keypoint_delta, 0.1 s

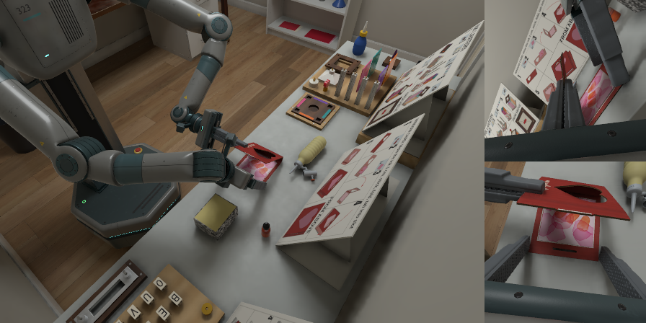R -5 761 553, 34 81 47, 81 -1 -58, 118. L -14 705 631, 82 0 -57, -33 81 -48, 1. Base. Camera 778, -2 78 63, 100 2 0

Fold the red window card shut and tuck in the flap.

R501500499507500494491501506 L495518493501497503495501494 B500500500
